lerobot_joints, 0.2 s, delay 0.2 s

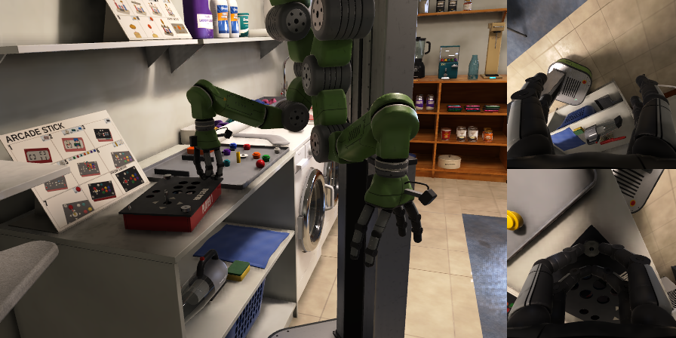R joints -9 -32 50 96 117 152 15, 367 -149 74, 0 1 -100, -36 93 1, 18, tips 18 -16 146, 18 18 146, -18 5 142, -18 -6 142. L joints 89 -34 38 113 109 161 -137, 86 439 75, 0 0 -100, 92 38 0, 126, tips 18 74 147, 18 -74 147, -18 -74 147, -18 74 147. Torso joints 798. Base. Camera 498 1123 477, -20 -93 -29, -97 22 -5
{"right_j1.pos": -9.2, "right_j2.pos": -31.9, "right_j3.pos": 49.7, "right_j4.pos": 96.5, "right_j5.pos": 117.3, "right_j6.pos": 151.5, "right_j7.pos": 15.0, "right_grip.pos": 14, "right_thumb_x.pos": 17.9, "right_thumb_y.pos": -16.4, "right_thumb_z.pos": 146.2, "right_index_x.pos": 18.4, "right_index_y.pos": 17.7, "right_index_z.pos": 146.0, "right_middle_x.pos": -18.4, "right_middle_y.pos": 5.1, "right_middle_z.pos": 141.8, "right_ring_x.pos": -18.4, "right_ring_y.pos": -5.6, "right_ring_z.pos": 141.7, "left_j1.pos": 88.9, "left_j2.pos": -34.0, "left_j3.pos": 37.9, "left_j4.pos": 113.3, "left_j5.pos": 108.9, "left_j6.pos": 160.6, "left_j7.pos": -137.4, "left_grip.pos": 100, "left_thumb_x.pos": 18.4, "left_thumb_y.pos": 74.0, "left_thumb_z.pos": 146.6, "left_index_x.pos": 18.4, "left_index_y.pos": -74.0, "left_index_z.pos": 146.5, "left_middle_x.pos": -18.4, "left_middle_y.pos": -74.1, "left_middle_z.pos": 146.5, "left_ring_x.pos": -18.4, "left_ring_y.pos": 74.1, "left_ring_z.pos": 146.5, "t1.pos": 798.1, "forward.pos": 0.0, "left.pos": 0.0, "turn_left.pos": 0.0}

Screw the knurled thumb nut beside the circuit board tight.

{"right_j1.pos": -6.0, "right_j2.pos": -31.4, "right_j3.pos": 47.6, "right_j4.pos": 98.3, "right_j5.pos": 116.9, "right_j6.pos": 152.2, "right_j7.pos": 64.3, "right_grip.pos": 3, "right_thumb_x.pos": 18.1, "right_thumb_y.pos": 3.7, "right_thumb_z.pos": 137.3, "right_index_x.pos": 18.4, "right_index_y.pos": -9.9, "right_index_z.pos": 132.8, "right_middle_x.pos": -18.4, "right_middle_y.pos": -9.5, "right_middle_z.pos": 134.3, "right_ring_x.pos": -18.4, "right_ring_y.pos": 9.5, "right_ring_z.pos": 133.7, "left_j1.pos": 88.9, "left_j2.pos": -33.5, "left_j3.pos": 36.8, "left_j4.pos": 113.7, "left_j5.pos": 109.4, "left_j6.pos": 160.0, "left_j7.pos": -136.8, "left_grip.pos": 100, "left_thumb_x.pos": 18.4, "left_thumb_y.pos": 74.0, "left_thumb_z.pos": 146.6, "left_index_x.pos": 18.4, "left_index_y.pos": -74.1, "left_index_z.pos": 146.5, "left_middle_x.pos": -18.4, "left_middle_y.pos": -74.1, "left_middle_z.pos": 146.5, "left_ring_x.pos": -18.4, "left_ring_y.pos": 74.1, "left_ring_z.pos": 146.5, "t1.pos": 800.1, "forward.pos": 0.2, "left.pos": -0.1, "turn_left.pos": 0.0}
